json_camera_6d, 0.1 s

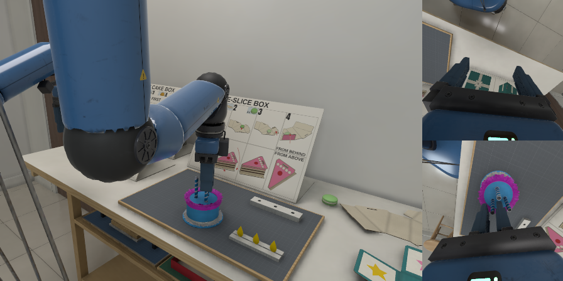R -10 103 660, -4 95 30, 10 -30 95, 19. L -385 -29 782, -5 95 30, -91 -16 37, 94. Base. Camera 413, 4 -95 -30
{"right": {"position": [-0.010, 0.103, 0.660], "rotation": [-0.994, -0.072, 0.086, 0.104, -0.299, 0.949], "gripper": 0.019}, "left": {"position": [-0.385, -0.029, 0.782], "rotation": [-0.401, 0.260, -0.878, -0.915, -0.161, 0.370], "gripper": 0.094}, "base": [0.000, 0.000, 0.000]}

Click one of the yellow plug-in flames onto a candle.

{"right": {"position": [-0.009, 0.093, 0.657], "rotation": [-0.994, -0.072, 0.086, 0.103, -0.299, 0.949], "gripper": 0.019}, "left": {"position": [-0.385, -0.029, 0.782], "rotation": [-0.401, 0.260, -0.878, -0.915, -0.161, 0.370], "gripper": 0.094}, "base": [0.000, 0.000, 0.000]}
